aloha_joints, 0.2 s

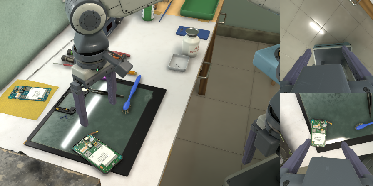R joints 5 51 53 0 75 60, 847 -236 884, 0 0 -100, -91 -43 0, 80. L joints -21 18 119 0 44 21, 615 55 863, 0 0 -100, 0 -100 0, 80. Torso joints 590. Camera 977 269 1382, -32 -68 -66, -90 43 -1
[-0.371, 0.306, 2.074, 0.000, 0.762, 0.371, 1.00, 0.091, 0.896, 0.933, 0.003, 1.313, 1.040, 1.00, 0.590]

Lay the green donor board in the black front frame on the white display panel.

[-0.371, 0.306, 2.074, 0.000, 0.761, 0.371, 1.00, 0.095, 0.886, 0.930, 0.002, 1.328, 1.036, 1.00, 0.590]
